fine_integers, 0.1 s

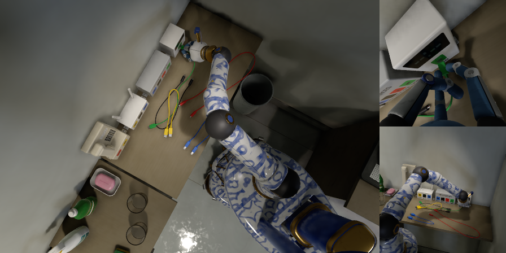R 730 -93 50, 67 18 -71, -50 -60 -62, 21, tips 0 28 102, 11 10 147, -12 -3 145. Base. Camera 332 203 1360, 9 -7 -99, -64 -77 -1
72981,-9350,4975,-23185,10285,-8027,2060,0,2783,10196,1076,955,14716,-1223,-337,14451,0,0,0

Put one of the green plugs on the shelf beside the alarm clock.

73546,-9099,5010,-23149,10287,-8020,549,0,2791,10187,-523,-21,13794,632,-111,13641,-15,1,0
